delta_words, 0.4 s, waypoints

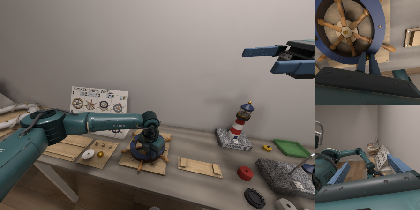R 238 31 260, -98 7 17, 16 -13 98, 110. L -28 465 315, 0 100 0, 82 0 -57, 11. Base. Camera 516, 0 51 86, 100 0 0

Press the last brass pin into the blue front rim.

R right 0 L up 1 tipaway 0 open 15 B500500500
